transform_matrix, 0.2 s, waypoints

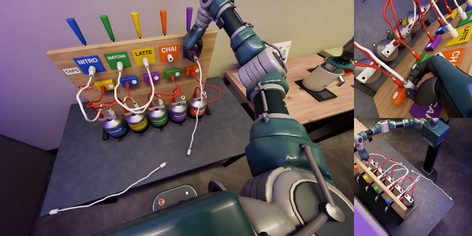R 664 -278 392, 17 -34 -92, -2 94 -35, 11, tips 16 34 124, 23 61 125, 7 60 125, -10 43 56, -22 42 51. Base. Head -16 56. Camera 122 -24 719, 53 -15 -83, -28 -96 0
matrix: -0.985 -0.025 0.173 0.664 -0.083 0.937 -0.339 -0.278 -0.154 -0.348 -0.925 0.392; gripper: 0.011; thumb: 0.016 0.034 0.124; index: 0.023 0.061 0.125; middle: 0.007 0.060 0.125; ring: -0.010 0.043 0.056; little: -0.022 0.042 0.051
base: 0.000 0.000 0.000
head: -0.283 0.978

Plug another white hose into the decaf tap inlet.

matrix: -0.977 -0.025 0.214 0.671 -0.097 0.937 -0.336 -0.279 -0.192 -0.349 -0.917 0.392; gripper: 0.000; thumb: 0.019 0.071 0.104; index: 0.020 0.040 0.117; middle: 0.005 0.042 0.115; ring: -0.011 0.043 0.055
